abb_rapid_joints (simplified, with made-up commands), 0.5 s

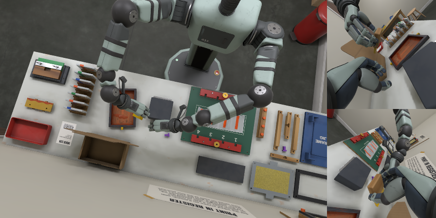R joints 138 26 4 79 -33 -58 -70, 541 -221 201, 2 3 -100, 10 99 3, 44, tips 13 10 105, 17 67 105, 4 67 105, -11 58 101. L joints 105 6 64 70 16 -17 -76, 581 -134 131, 10 -26 -96, -33 90 -28, 24, tips 12 -21 105, 18 -57 105, 4 -57 105, -10 -57 102. Torso joints 690. Base. Camera 645 -81 1097, -15 -5 -99, -32 95 1
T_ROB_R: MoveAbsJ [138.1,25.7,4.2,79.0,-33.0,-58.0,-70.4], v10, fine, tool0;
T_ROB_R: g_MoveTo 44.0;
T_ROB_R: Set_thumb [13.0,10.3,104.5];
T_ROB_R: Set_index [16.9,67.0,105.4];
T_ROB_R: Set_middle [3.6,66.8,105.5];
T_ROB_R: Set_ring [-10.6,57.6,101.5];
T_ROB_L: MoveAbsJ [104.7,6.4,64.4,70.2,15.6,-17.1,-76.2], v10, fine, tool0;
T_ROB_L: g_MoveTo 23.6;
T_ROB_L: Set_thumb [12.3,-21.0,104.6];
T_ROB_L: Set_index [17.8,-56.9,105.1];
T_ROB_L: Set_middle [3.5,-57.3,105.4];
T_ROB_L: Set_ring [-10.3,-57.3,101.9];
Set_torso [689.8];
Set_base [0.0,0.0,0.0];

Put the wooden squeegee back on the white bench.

T_ROB_R: MoveAbsJ [138.3,25.8,4.1,79.1,-33.0,-58.0,-70.4], v400, fine, tool0;
T_ROB_R: g_MoveTo 28.5;
T_ROB_R: Set_thumb [15.1,42.5,96.4];
T_ROB_R: Set_index [16.9,49.0,101.4];
T_ROB_R: Set_middle [4.3,53.2,102.3];
T_ROB_R: Set_ring [-10.6,58.6,101.5];
T_ROB_L: MoveAbsJ [104.7,6.3,64.4,70.3,15.7,-17.0,-76.1], v400, fine, tool0;
T_ROB_L: g_MoveTo 23.4;
T_ROB_L: Set_thumb [12.4,-21.2,104.6];
T_ROB_L: Set_index [17.4,-57.2,104.9];
T_ROB_L: Set_ring [-10.3,-57.4,101.9];
Set_base [0.0,17.8,17.1];
